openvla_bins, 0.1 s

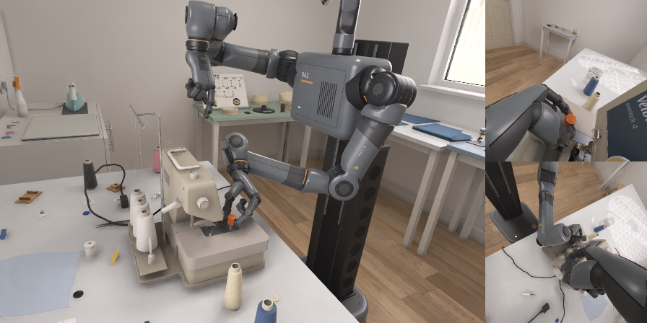R -144 -181 907, -49 61 62, 50 78 -37, 0, tips 35 77 95, 30 110 121, 6 40 65, -13 38 60. L -25 148 809, -47 81 -34, -87 -39 30, 6, tips 18 -31 123, 25 -62 125, 6 -45 64, -14 -43 56. Base. Camera 1312, 6 -92 -38

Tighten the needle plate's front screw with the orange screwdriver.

128 128 128 128 128 128 0 128 128 128 128 128 128 128 128 128 128 128 128 127 128 128 128 128 128 0 128 128 128 128 128 128 128 128 128 128 128 128 128 128 128
